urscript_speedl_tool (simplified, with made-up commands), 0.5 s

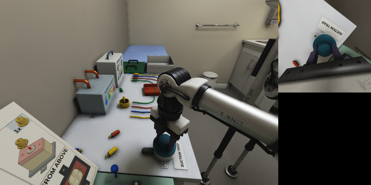R 85 366 281, 0 100 0, 63 0 -78, 42. Camera 438, -1 52 85, 100 1 0

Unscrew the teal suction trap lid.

speedl(in_tool([0.000, 0.000, -0.002, -0.01, 0.01, -1.23]), a=5)
rq_move(184)
